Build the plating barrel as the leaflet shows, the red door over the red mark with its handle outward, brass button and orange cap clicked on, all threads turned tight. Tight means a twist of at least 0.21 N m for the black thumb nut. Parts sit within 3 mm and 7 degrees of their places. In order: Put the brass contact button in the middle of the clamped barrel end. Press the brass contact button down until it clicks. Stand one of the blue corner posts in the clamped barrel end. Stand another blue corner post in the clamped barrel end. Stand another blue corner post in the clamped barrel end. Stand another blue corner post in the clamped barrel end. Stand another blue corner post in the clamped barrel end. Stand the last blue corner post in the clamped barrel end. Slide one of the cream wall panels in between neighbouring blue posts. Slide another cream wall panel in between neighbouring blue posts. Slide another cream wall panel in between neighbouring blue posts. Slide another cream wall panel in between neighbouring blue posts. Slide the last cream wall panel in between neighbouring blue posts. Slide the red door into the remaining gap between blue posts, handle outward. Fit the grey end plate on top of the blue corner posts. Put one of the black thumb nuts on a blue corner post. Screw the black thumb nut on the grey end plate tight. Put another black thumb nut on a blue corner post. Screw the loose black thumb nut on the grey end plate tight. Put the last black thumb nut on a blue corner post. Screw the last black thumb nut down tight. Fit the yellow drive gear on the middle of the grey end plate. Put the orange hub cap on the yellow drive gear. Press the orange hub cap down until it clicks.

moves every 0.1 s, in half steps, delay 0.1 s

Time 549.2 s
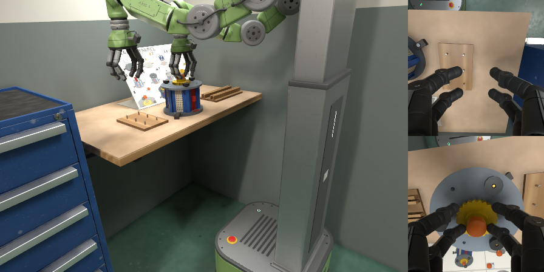C523 R474555544500600500430500429048t519468647i518532646m482525648r482476649e547516540 L430544488500600501437501422039t518527646i518472646m482472647r482528647e501503467

Ri500497500m500505498r500495498
Rm500503499r500497499
R503494500
R503484500
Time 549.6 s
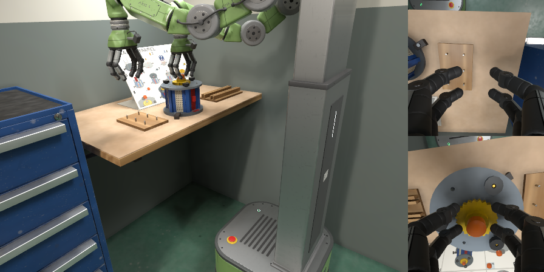C523 R474555544500600500430500429044t519470647i518530646m482530647r482470647e547516540 L430544488500600501437501422039t518527646i518472646m482472647r482528647e501503467

R503476500m500499500
R504472499
R504478499
hold
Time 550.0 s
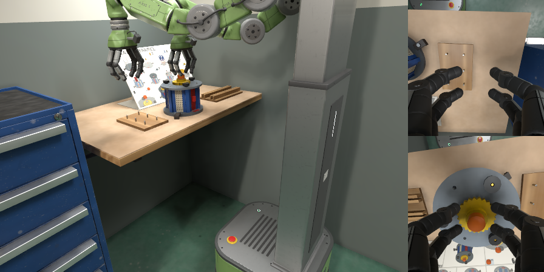C523 R474551544500600500430500429044t519470647i518529646m482530647r482470647e547514540 L430544488500600501437501422039t518527646i518472646m482472647r482528647e501503467

hold
hold
hold
Rm500489501r500512501
Rm500489502r500511502
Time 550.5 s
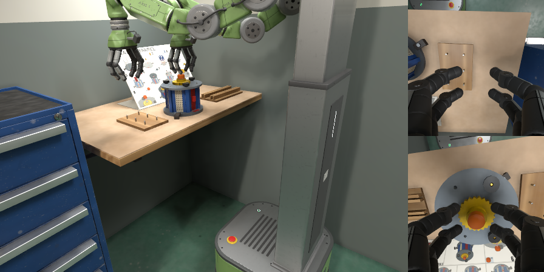C523 R474550544500600500430500429044t519470647i518529646m482529647r482470647e546513540 L430544488500600501437501422039t518527646i518472646m482472647r482528647e501503467

Rm500489501r500511501
Rm500487499r500513499
Rm500488498r500512498
hold
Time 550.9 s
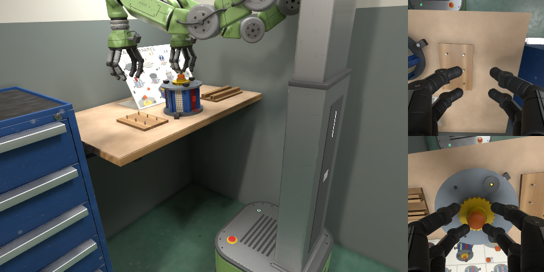C523 R474550544500600500430500429044t519470647i518529646m482515648r482485648e546513540 L430544488500600501437501422039t518527646i518472646m482472647r482528647e501503467

Rr500505499
hold
hold
R503508500
R502518499498502501500
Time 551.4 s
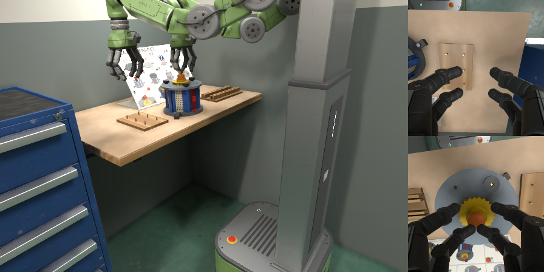C523 R474550544500600500430500429044t519470647i518529646m482508647r482491647e546513540 L430544488500600501437501422039t518527646i518472646m482472647r482528647e501503467

R502522499
R501518502
R504526502
R504532502m500501502r500501502
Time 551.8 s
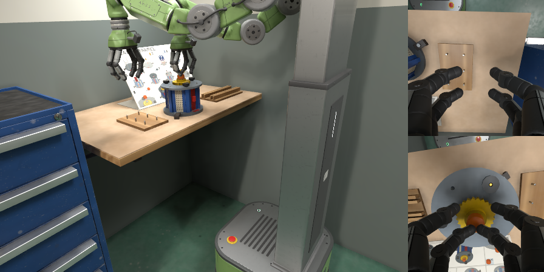C523 R474552544499600500429499429044t519470647i518529646m482508646r482492646e547515540 L430544488500600501437501422039t518527646i518472646m482472647r482528647e501503467

R504532502
R503528503499498496500m500501503r500505502
R503516503r500506501
R503504503m500502503r500507501
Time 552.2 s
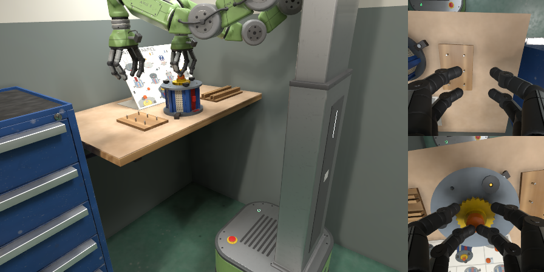C523 R474553544498600501429499429044t519470647i518529646m482507646r482492646e547516540 L431543488500600501437500422039t518527646i518472646m482472647r482528647e501503467

R503492503
R503484500m500501499r500498499
R504484499
hold
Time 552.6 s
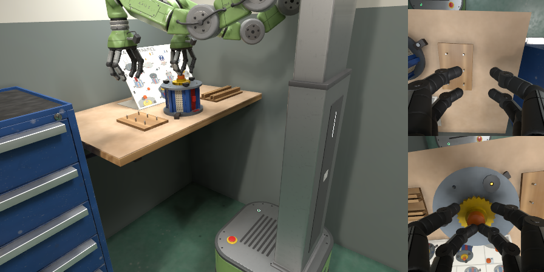C523 R473551545500600500430500429044t519470647i518529646m482510649r482495648e546514540 L429544489500600501437501422039t518527646i518472646m482472647r482528647e500503467

Rm500499499
hold
R501498502t500504500i500496500m500515500r500484500
Rt500502500i500499500m500520500r500480500
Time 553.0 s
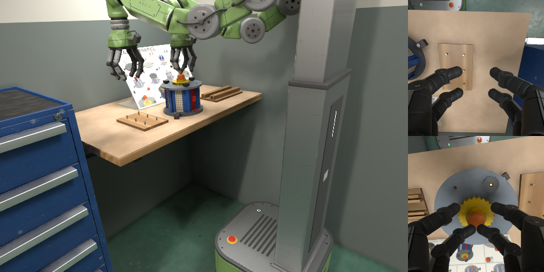C523 R474550544500600500430500429043t519470647i518529646m482508646r482492646e547513540 L430544488500600501437501422039t518527646i518472646m482472647r482528647e501503467

Ri500499500
Rm500510500e508484501
Re508484501
hold
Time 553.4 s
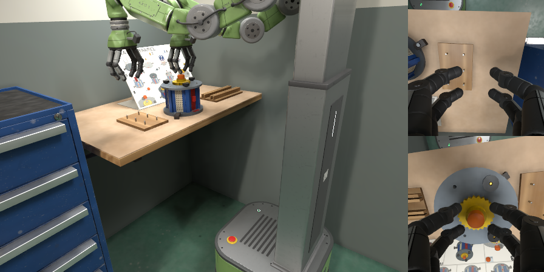C523 R474550544500600500430500429040t519472647i518528646m482527646r482473646e546513540 L429544489500600501437501422039t518527646i518472646m482472647r482528647e501503467

hold
hold
hold
hold
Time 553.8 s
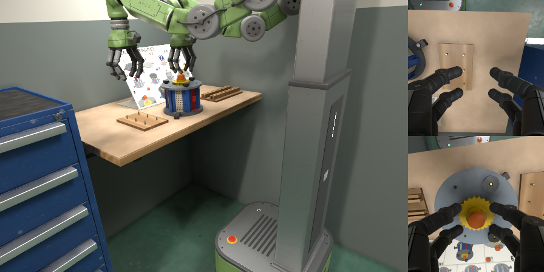C523 R474550544500600500430500429040t519472647i518528646m482528646r482472646e547512540 L430544488500600501437501422039t518527646i518472646m482472647r482528647e501503467

hold
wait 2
R503504500
R503512500
R503518500
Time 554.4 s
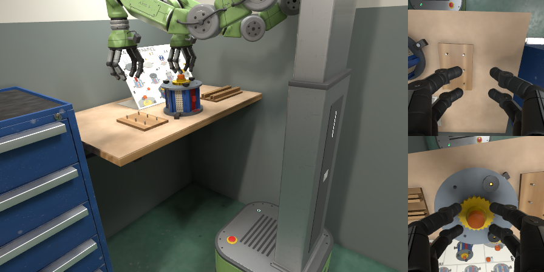C523 R474550544500600500430500429040t519472647i518528646m482528646r482472646e547512540 L430544488500600501437501422039t518527646i518472646m482472647r482528647e501503467

R503520500
R503518500
R503516500
R504510499
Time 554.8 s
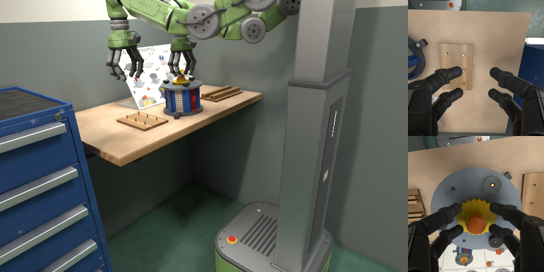C523 R474554544500600500430500429040t519472647i518528646m482528646r482472646e547514540 L430544488500600501437501422039t518527646i518472646m482472647r482528647e501503467

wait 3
Rm500498501r500502501
hold
hold
Rm500498501r500502501
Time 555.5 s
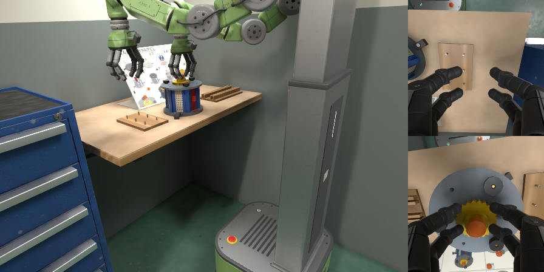C523 R474556544500600500430500429040t519472647i518528646m482526647r482473647e548515540 L430544488500600501437501422039t518527646i518472646m482472647r482528647e501503467

Rm500498500
Rm500498500r500502500
Rm500497500r500503500
Rr500503500
Rm500497500r500503500
Rm500497500r500503500
Rm500497499r500504499
Rm500496499
hold
R503496500
R503492500
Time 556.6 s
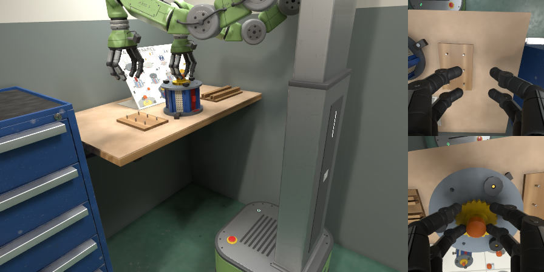C523 R474556544500600500430500429040t519472647i518528646m482522648r482477648e548515540 L430544488500600501437501422039t518527646i518472646m482472647r482528647e501503467

R503492500
hold
hold
hold
Rm500498500r500502500
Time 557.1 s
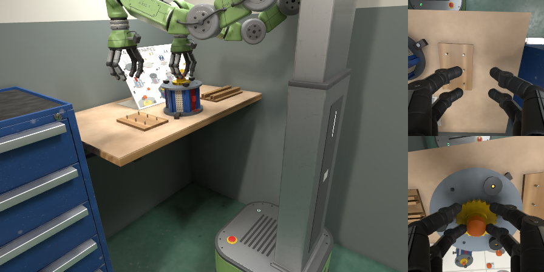C523 R474555544500600500430500429040t519472647i518528646m482522648r482477648e548514540 L430544488500600501437501422039t518527646i518472646m482472647r482528647e501503467

Rm500499500r500501500
Rt500499500i500501500m500501500r500499500
Rt500498500i500502500m500502500r500498500
Rt500497500i500503500m500503500r500497500
Rt500496500i500504500m500503500r500497500
Rt500492500i500509500m500513499r500488499
Rt500488500i500512500m500516499r500485499
Rt500492500i500509500m500513499
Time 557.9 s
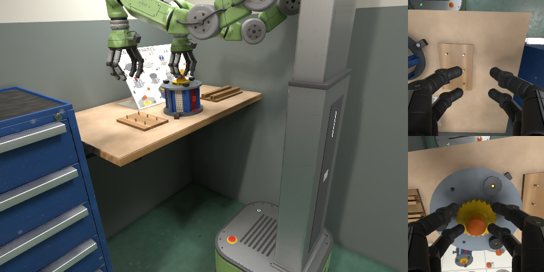C523 R474555544500600500430500429049t519467647i518532646m482527648r482472648e548514540 L430544488500600501437501422039t518527646i518472646m482472647r482528647e501503467

Rt500497500i500504500m500507499r500493499
hold
hold
R503494500
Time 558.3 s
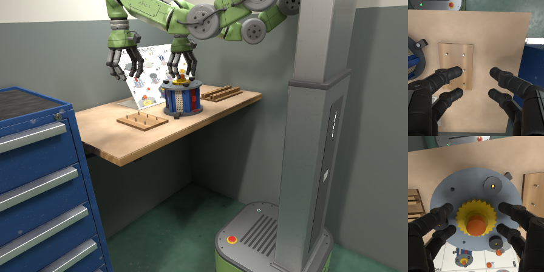C523 R474555544500600500430500429064t519460647i518540646m482540647r482460647e548514540 L430544488500600501437501422039t518527646i518472646m482472647r482528647e501503467

R503488500
R505470506
R511444517
R523428538
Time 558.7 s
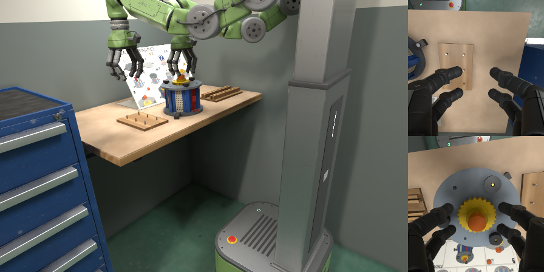C523 R474551545500600500430500429064t519460647i518540646m482540647r482460647e547513540 L430544488500600501437501422039t518527646i518472646m482472647r482528647e501503467

R534432562
R546452586
R554474603
R559492612
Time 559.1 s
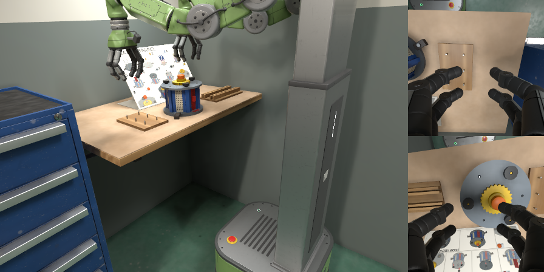C523 R481539559499600500430499429064t519460647i518540646m482540647r482460647e551505544 L430544488500600501437501422039t518527646i518472646m482472647r482528647e501503467

R560500613
R560500613
R560500613
R556500609
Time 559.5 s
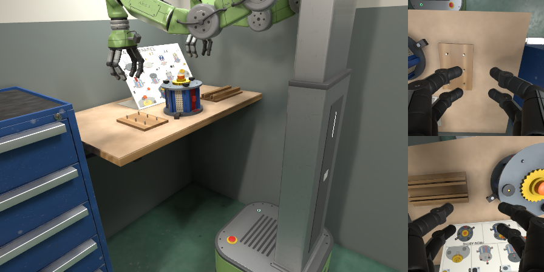C523 R493538582500600499430499429064t519460647i518540646m482540647r482460647e558503550 L430544489500600501437501422039t518527646i518472646m482472647r482528647e501503467

R552502597
R540500576
R528498551
R517498527
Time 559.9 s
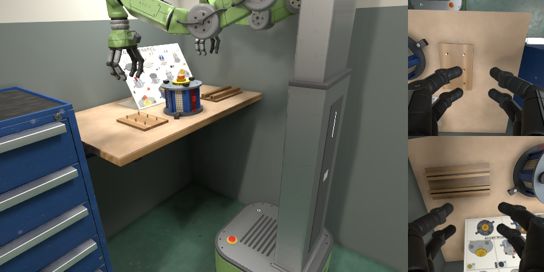C523 R502538601500600499430499429064t519460647i518540646m482540647r482460647e560502557 L430544489500600501437501422039t518527646i518472646m482472647r482528647e501503467

R508500509
hold
hold
hold
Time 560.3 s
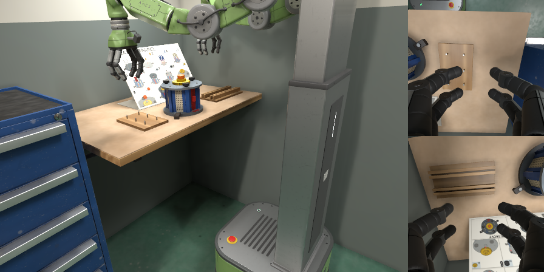C523 R504538603500600500430500429064t519460647i518540646m482540647r482460647e560502558 L430544489500600501437501422039t518527646i518472646m482472647r482528647e501503467

hold
hold
R502498499
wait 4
R502500499
hold
hold
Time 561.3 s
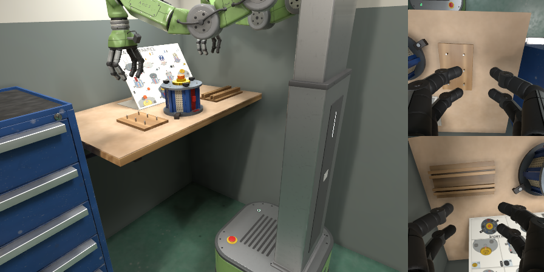C523 R504538603500600500430500429064t519460647i518540646m482540647r482460647e560502558 L430544489500600501437500422039t518527646i518472646m482472647r482528647e501503467

hold
hold
hold
hold
